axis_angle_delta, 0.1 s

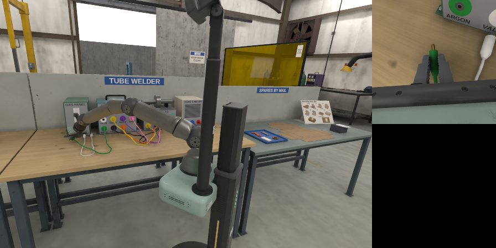R 896 119 32, 73 -1 -69, -10 -99 -8, 14. Base. Camera -348 832 530, 46 -84 -28, -87 -49 5

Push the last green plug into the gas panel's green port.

position: 0.0 0.0 1.1; rotation: 0.79 -0.28 -0.54 9.3; gripper: 0.0
